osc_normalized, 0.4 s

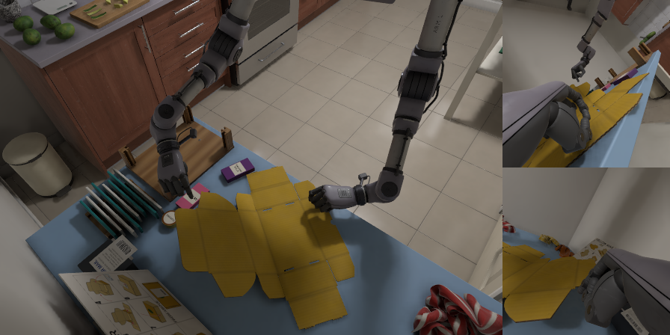R 574 -280 151, 30 40 -87, 75 47 47, 0, tips 21 44 81, 20 47 124, 5 43 74, -11 40 66, -27 37 60. L 383 48 15, 29 -59 -75, -32 68 -66, 0, tips 16 -44 107, 21 -53 110, 5 -44 68, -12 -41 61, -27 -38 55. Base. Camera 994 161 963, -56 -30 -78, -41 91 -6

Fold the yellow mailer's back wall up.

[0.057, -0.047, -0.169, 0.000, 0.000, 0.000, 1.00, 0.000, 0.000, 0.000, 0.000, 0.000, 0.000, 0.000, 0.000, 0.000, 0.000, 0.000, 0.000, 0.000, 0.000, 0.000, 0.000, 0.000, 0.000, 0.000, 0.000, 0.000, 0.99, 0.000, 0.000, 0.000, 0.000, -0.009, -0.002, 0.000, 0.000, 0.000, 0.000, 0.000, 0.000, 0.000, 0.000, 0.000, 0.000, 0.000, 0.000]
